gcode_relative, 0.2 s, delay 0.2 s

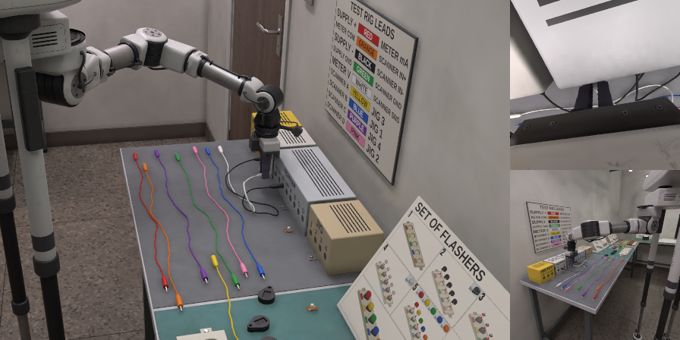R 761 -116 46, 0 -1 -100, -35 -94 1, 10. Base. Camera -253 -1430 946, 53 71 -47, 82 -58 5

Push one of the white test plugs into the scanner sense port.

G91 G1 X8.8 Y-3.7 Z0.2 A0.0 B0.0 C0.0 S0.0
